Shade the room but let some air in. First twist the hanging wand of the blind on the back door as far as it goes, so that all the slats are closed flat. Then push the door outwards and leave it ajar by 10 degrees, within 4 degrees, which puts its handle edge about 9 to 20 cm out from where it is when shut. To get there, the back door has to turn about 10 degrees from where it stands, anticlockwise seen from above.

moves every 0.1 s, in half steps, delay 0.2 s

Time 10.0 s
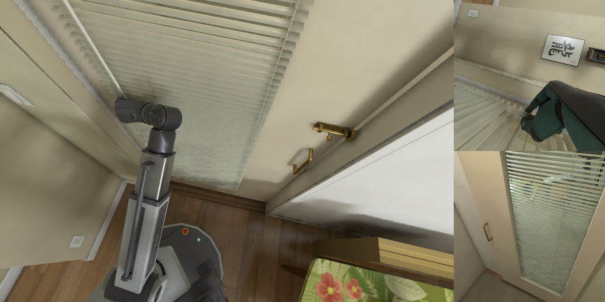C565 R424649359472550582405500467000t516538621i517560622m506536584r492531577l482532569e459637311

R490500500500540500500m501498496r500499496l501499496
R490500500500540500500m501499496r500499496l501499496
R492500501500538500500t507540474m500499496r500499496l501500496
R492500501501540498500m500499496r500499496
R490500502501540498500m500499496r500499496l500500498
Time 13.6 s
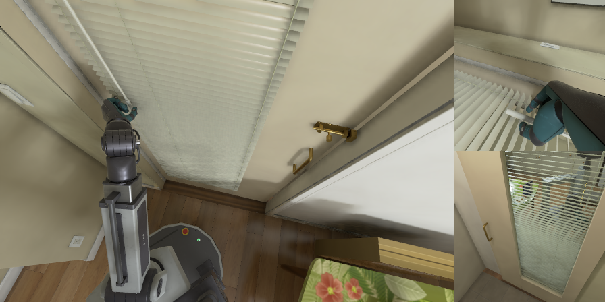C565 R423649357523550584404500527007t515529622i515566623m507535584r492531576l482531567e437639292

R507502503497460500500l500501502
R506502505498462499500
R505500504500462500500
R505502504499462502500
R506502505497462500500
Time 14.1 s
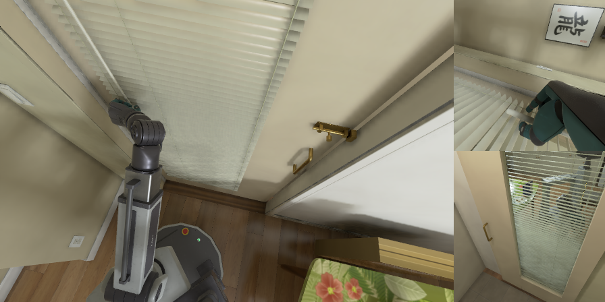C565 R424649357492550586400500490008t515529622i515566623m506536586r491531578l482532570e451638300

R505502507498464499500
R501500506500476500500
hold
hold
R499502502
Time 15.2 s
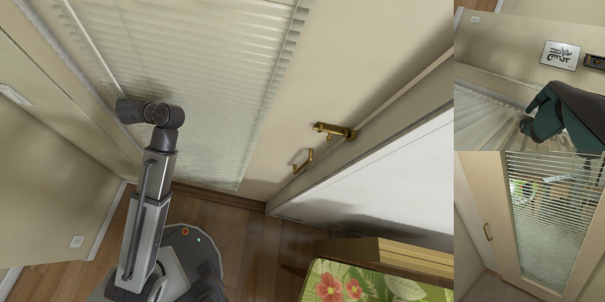C565 R424649358464550579409500459001t515534622i516562622m506536587r491531578l482532570e460637313

R497500503i500498500
Ri500496499
Ri500495499
hold
Rt501505498i500501500
Rt502519492i502488496m501499497r500499497l501500498
Rt504532483i505472489m501498496r500499496l501499496
Rt506539475i508462480m500498496r500499496l502499496
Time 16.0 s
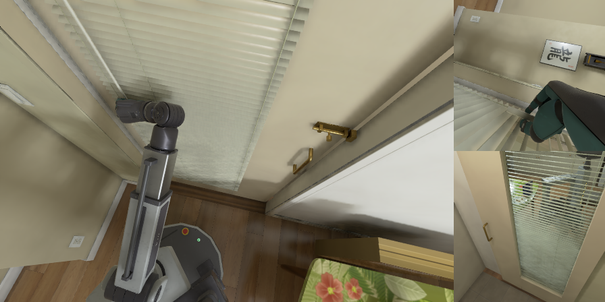C565 R424649359464550579409500459000t515534622i516560622m506536587r491531578l482532570e460637314

Rm500498496r500499496l502499496
Rt507540474i509460477m500498496r500499496l501500496
Rm500499496r500499496l501499496
R497500500498504499500m500499496r500499496l501499496
R497500500498508499500m500499496r500499496
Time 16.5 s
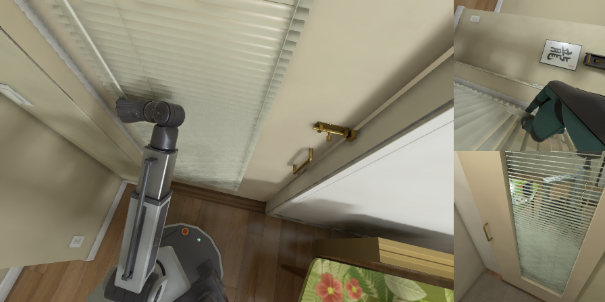C565 R424649359464550579409500459000t515538621i516558622m506534581r491530573l484531563e460637314

R496500499500516500500m500499496r500499496l500500498
R494500498500526500500t507540474m501499496r500499496
R493500499500534500500m501499496r500500496l500501499
R493500499501538498500
R491500498501540498500m500500497r500500497l500501499
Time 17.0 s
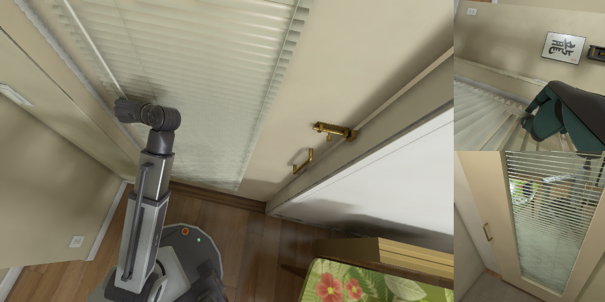C565 R424649359474550583404500470000t515538621i516559622m507532575r492528568l484530559e457637309

R490500500500540500500
R490500500500538500500
R490500500500538500500m500500499r500501498
R490500500500540500500
R490500502501540498500
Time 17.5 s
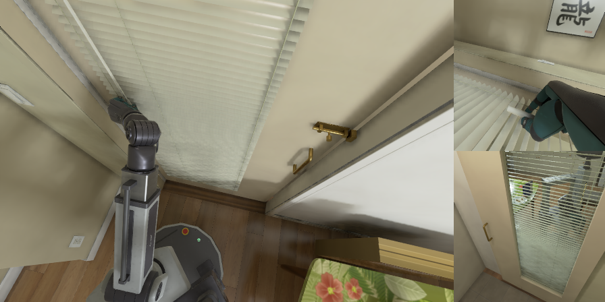C565 R424649359505550586400500506000t515538621i516559622m507532571r492528565l483531556e445638298

R490500502501540498500
R490500502500538500500
R490498502500538500500
R489498504501540498500
R489500504501540498500
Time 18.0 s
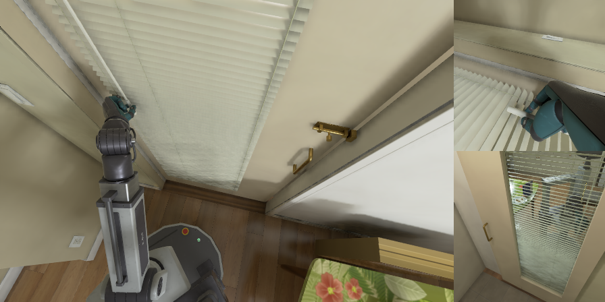C565 R423650359536550579409500541000t515538621i516558622m507532570r492529565l483531556e431639292

R489500504500540500500
R488500506500540500500
R489498507500538500500
R491500505500528500500
R492500504500520500500
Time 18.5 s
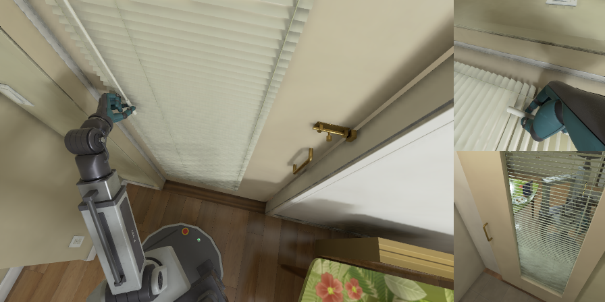C565 R423650359562550560430500572000t515538621i516558621m507532570r492529565l483531556e416639293

hold
hold
hold
Rt503523490i504479492
R494500501500496500500t500499500i500499500r500500499
R493500499500492500500i500501500r500500499
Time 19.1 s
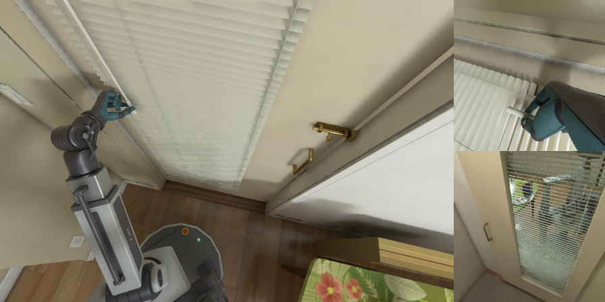C565 R423650359570550550442500582000t515538622i516558621m507532570r492529565l483531556e410638295

R494500498500486500500r499500500
R495500496500478500500t501501499i500501500r499500500
R498500493500470500500t501501499r500500499
R502500494500464500500t500497499i499505501m500500501r501500500
R504500495500462500500t500493499i499507501m500500506r500501505l500500502
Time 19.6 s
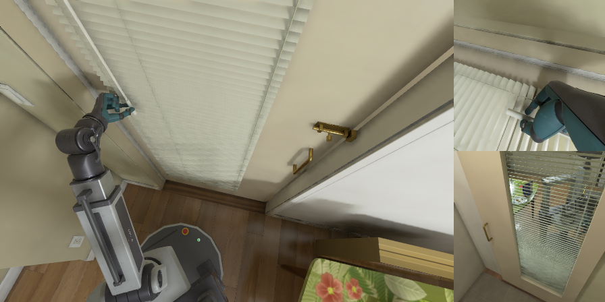C565 R422649359563550559432500573000t515534622i516560622m507532570r492529565l483531556e413639293

R507500498500462500500t500494500m499502511r499501506l500500508
R507500498500460500500i499502500m499502507l500499508
R508500499500460500500t500500501m500501504r500501503l499500506
R508502499499460502500m500501503r500501503l500501504
R507502501499462502500m500501503r500501503l500501503
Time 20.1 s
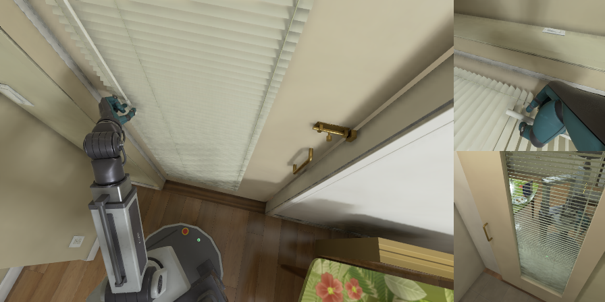C565 R422649357538549578410500544007t515528621i515566623m506534579r491530572l483530563e427639290

R506502502499462502500m500501503r500501503
R507502503498460499500m500501503r500501503l500501502
R507502503498460499500m500501503l500501502
R507500503499462502500m500501503r500500502l500501504
R506502502499462502500
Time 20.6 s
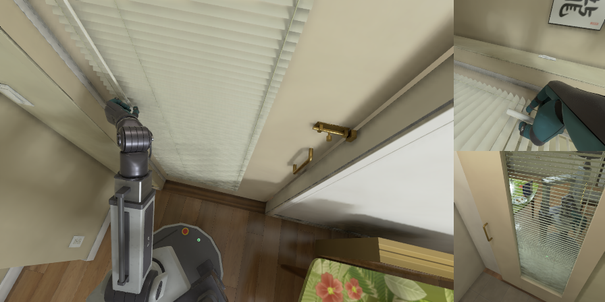C565 R423649357507550587400501508007t515529622i515566623m507535584r492531577l482532567e443639295

R505502504500462500500
R505502507498462499500
R505500507498462499500
R505500504499462502500
R502502504499476502500
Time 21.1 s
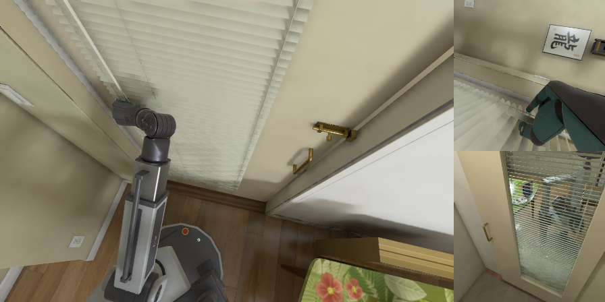C565 R424649357476550584404500472007t515529622i515566623m507536586r492531579l482532570e455638305

hold
hold
hold
R498500506t500502500i500502500
R497500510t500506500i500499500
R497502510
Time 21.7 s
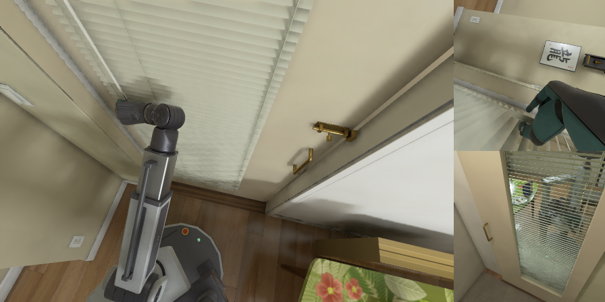C565 R424649357464550579409500459007t515529622i515566623m507536586r492531579l482532570e460637312

R498502509t500505500
Rt500504500i500498500
Rt500504500i500498500
Rt500500499i501497500
Rt500499499i501496499
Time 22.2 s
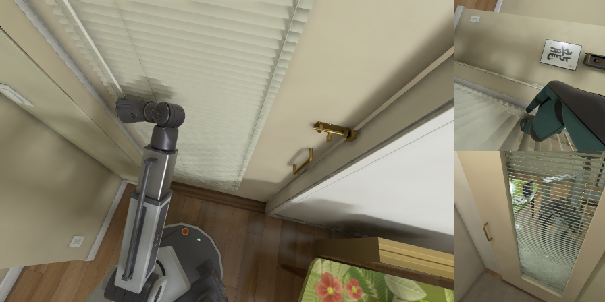C565 R424650359464550579409500459000t515535622i515565623m507536586r492531579l482532570e460637314

Ri501495499
Ri500497500
Rt501507498i499500500r500500499
Rt503524489i503483494m500499497r500499496l501500498
Rt505536479i506467484m500498496l501499496
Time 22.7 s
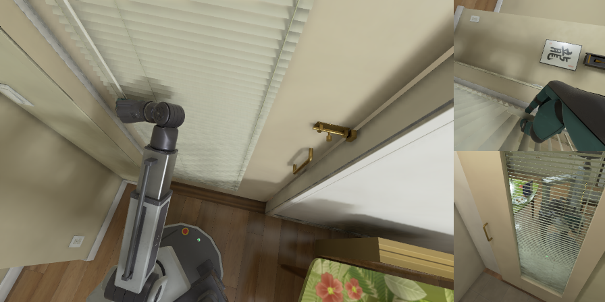C565 R424650359464550579409500459000t515534622i516560622m507536586r492531579l482532570e460637314

Rt506538476i507463480m500498496r500499496l502499496
Ri507463480m500498496r500499496l502499496
Rt506537476m500498496r500499496l501499496
R497500500498502499500m500499496r500499496l501499496
R496500499498508499500m500499496r500499496l501499496
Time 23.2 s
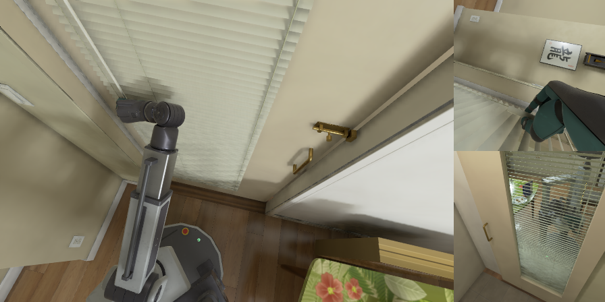C565 R424650359464550579409500459000t515538621i517559621m507534582r492530574l483531565e460637314

R496500499500518500500m500499496r500499496
R494500498501526498500m500499496r500499496l500500498
R493498497501532498500m500499496r500499496
R491498498500536500500m500499496r500499496l500501499
R491500498500540500500m500499496r500500496l500501499
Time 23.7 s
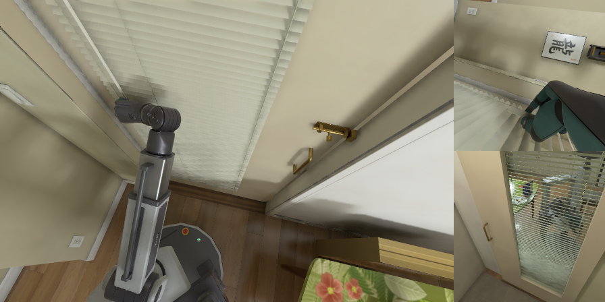C565 R424650359474550583404500470000t515539621i516559622m507533577r492529569l484530559e457637309

R491498498500540500500
R490498500500540500500m500500497l500501499
R490498500501540498500
R490498500501540498500m500501498r500501498
R490498500502540501500
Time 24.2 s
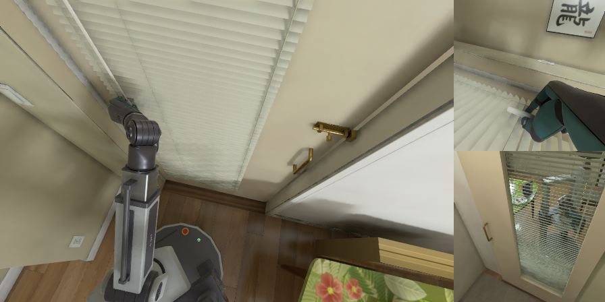C565 R424650359505551586400500505000t515538621i516559621m507532571r492528565l483531557e445638298

R489498501502540501500
R489498501501538498500
R489498501501540498500
R489498504500540500500
R489498504500540500500
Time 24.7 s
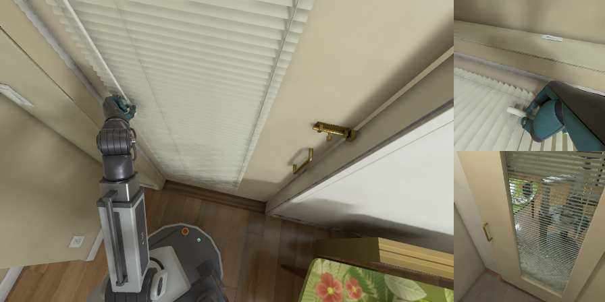C565 R423650359535550579409500541000t515538621i516558621m507532570r492529564l483531556e431639292

R489498504500540500500
R489498504501538498500
R489498504501538498500
R489498504500530500500
R492498504500520500500
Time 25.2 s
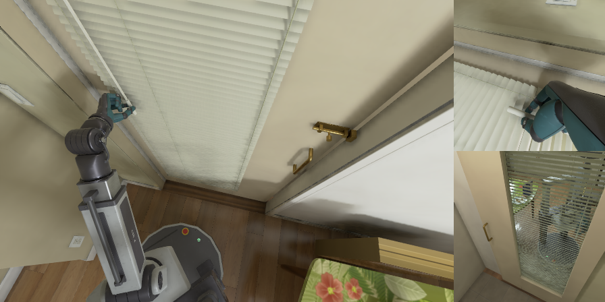C565 R423650359562550561430500571000t515538621i516558621m507532570r492529564l483531556e416639293

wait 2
R493498502
hold
Rt504530484i505472487
Rt501511496i501490497
R492498501500496500500t500499500i500501500r500501500
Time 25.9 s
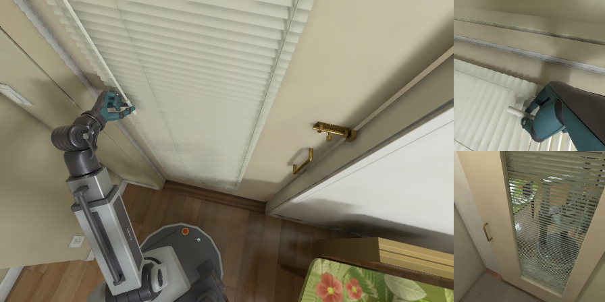C565 R423650359571550550442500582000t515538621i517558621m507532570r492529564l483531556e410639295

R493498499500492500500r500500501
R495500496500486500500t500501499i500501500r500499500
R497500495500478500500t500501499i499501500r500500499
R499500494500470500500t500499499i499503501m500500501r499500500
R502500494500464500500t500494499i499506501m500500503r500500503l500500502
R504500495500460500500t500494500i499506501m500502511r500500503l500500508
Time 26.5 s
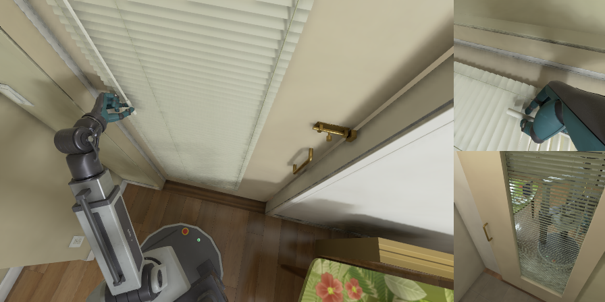C565 R422649359565550558434500575000t515534622i516560621m507533570r492529565l483531556e413639293

R505500497500462500500t500496501m500501507r499501509l500500510
R507502498499462502500i500501500m500500507l500500505
R508502499499462502500m500501506r499502506l500500505
R509500502500462500500r500501503l500500504
R507500501500460500500r500501503
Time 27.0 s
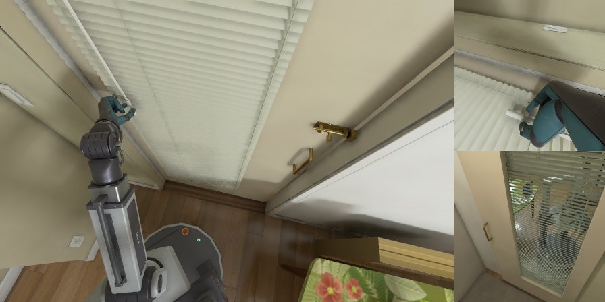C565 R422649357541550577412500547006t515529622i515566623m507533579r492530573l482531565e427639290

R507502501497460500500m499501503l500501502
R507502503497462500500m499501503l500501502
R507502503499462502500m500501502l500501502
R506502502500460500500m500501501l500501502
R505502504500460500500
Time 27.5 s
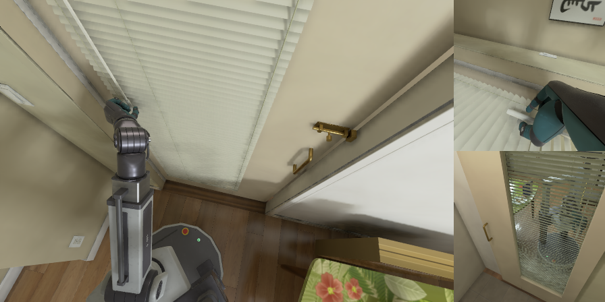C565 R423649357511550586401500512007t515529622i515566623m506535586r491531578l482531569e442639295

R506500505499462502500
R506502505497462500500
R505502507498462499500
R503500505500464500500
R502500504500476500500
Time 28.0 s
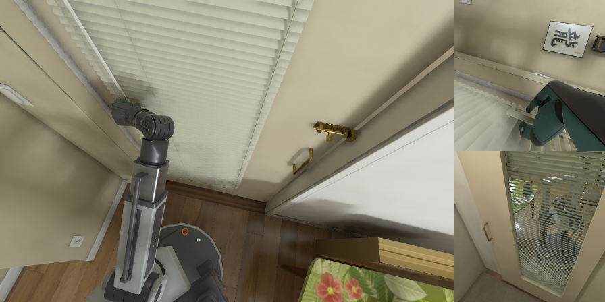C565 R424649357479550584403500476007t515529622i515566623m506536586r491531578l482532570e455638305

hold
hold
R498502506t501502500i500501500
R497502510t500505500i500498500
R497502510t500505500
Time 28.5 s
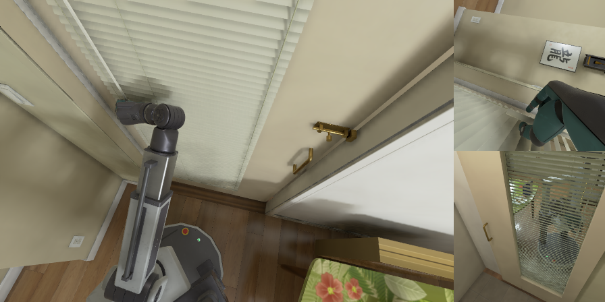C565 R424649357464549579409500459007t515529622i515566623m506536586r491531578l482532570e460637312

R497500507t500504500
R498500506t500504500i500497500
Rt500504500i501495499
Rt500504500
Rt500498500
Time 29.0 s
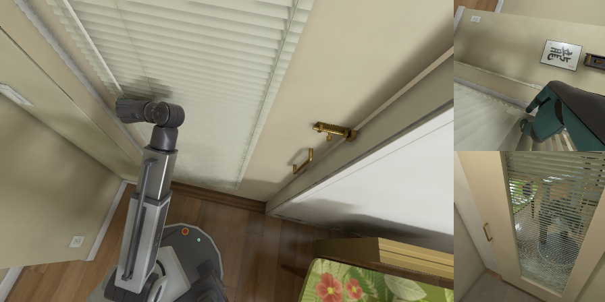C565 R424649359465550579409500459000t515534622i516564622m506536587r491531578l482532570e460637313

Rt501507497i501495499
Rt503524488i503479493m500499497r500499496l501500497
Rt506537478i507465483m500498496l502499496
Rt506539475i508461479m500498496r500499496
Rt507540474i509460477m500498496r500499496l502499496
Rm501498496r500499496l501499496
Rm501499496r500499496l501499496
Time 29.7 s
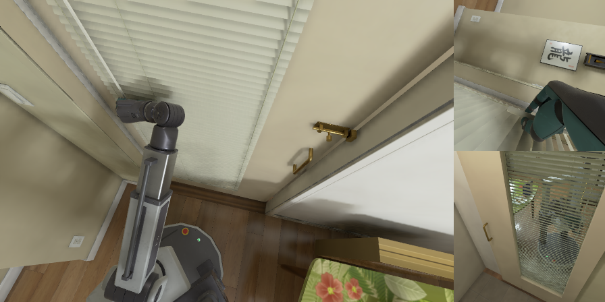C565 R424650359465550579409500459000t515538621i516558621m506534583r491530575l483531566e460637314

R497500500m500499496r500499496l501500496
R497500500498504499500m500499496r500499496l501500497
R497500500498508499500m500499496r500499496l500500497
R496500499500516500500m500499496r500499496
R494500498500526500500m500499496r500500496l500501498
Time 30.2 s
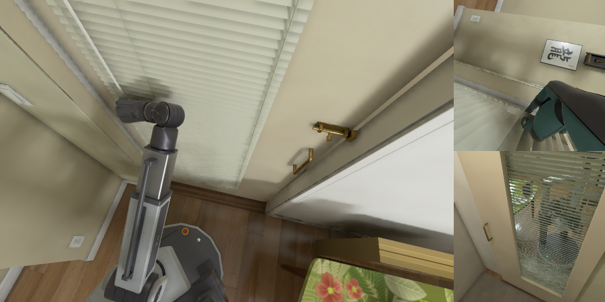C565 R424650359466550579408500460000t515538621i516558621m507533578r492529570l484530560e460637313

R494500498500534500500m500499496
R491500498500538500500
R491500498500538500500m500500497r500500497
R491500498501538498500
R490500500501540498500
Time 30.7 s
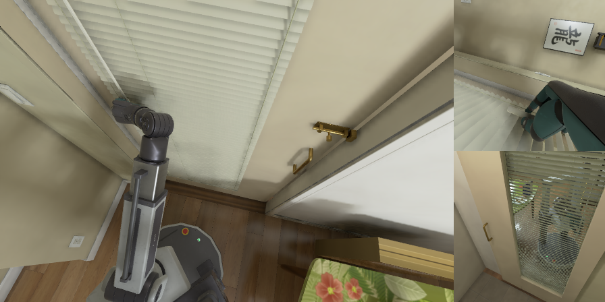C565 R424650359486550585401500484000t515538621i516558621m507532572r492528565l483531557e453638304

R490500500500540500500
R490500500500540500500
R490500500500540500500
R489498501501540498500
R490498502501538498500
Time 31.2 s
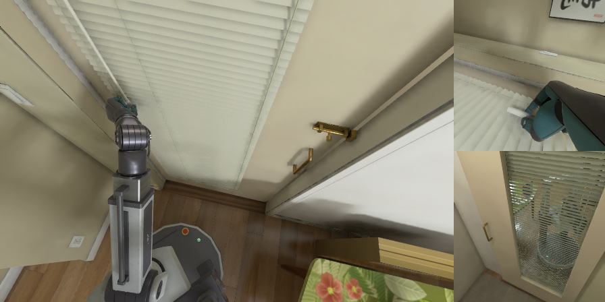C565 R423650359517550585402500520000t515538621i516558621m507532570r492528564l483531556e440639295

R490500502500540500500
R490500502500540500500
R489498504501540498500
R489498504501538498500
R489498504500538500500
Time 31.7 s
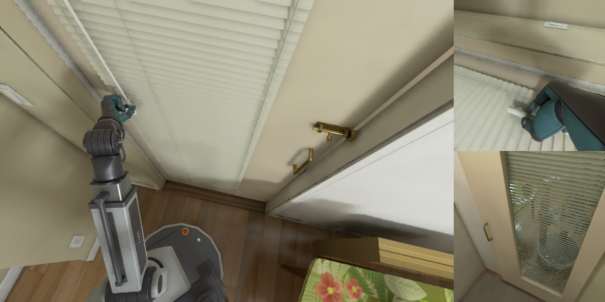C565 R423650359547550572416500554000t515538621i516558621m507532570r492528564l483531556e425639292

R489498504500538500500
R492498504500532500500t509542472i508463479m500501499
R493498502500522500500
hold
hold
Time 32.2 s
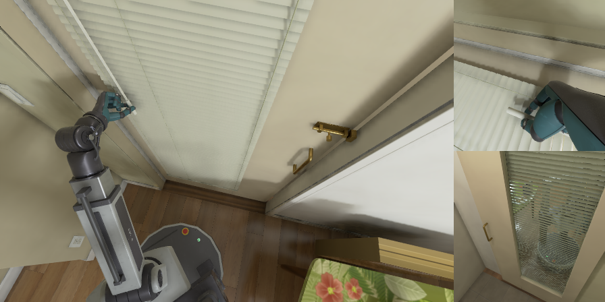C565 R423650360568551553439500579000t513536622i517556621m507532570r492528564l483531556e411639295

Rt510544470
hold
Rt508535481i506472487
Rt503513495i502490497r500500499
Rt500499500i500501500r499500500
R495500496r499500500
R494500495500498500500t500500499r500500499
R491500495i500499500r501500500
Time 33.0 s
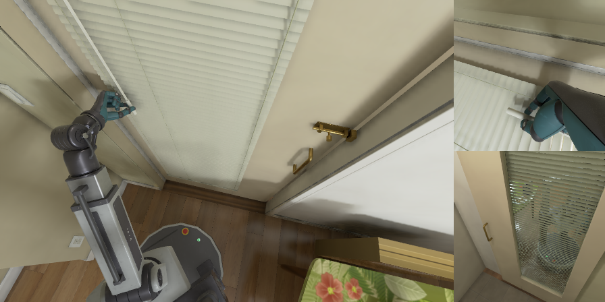C565 R422650360570550550442500581000t513534623i517557621m507533570r492528564l483531556e410638295

R489500494498498499500t500498499i499502500
R482500491t501494500i499507501m500500504r500500503l500499504
R479502485500498500500t501494500i499508501m500500508r499501506l499500505
R485506470498496499500m500502512l499501509
R501510457493494497500t501499500m500503507r499503506l500501506
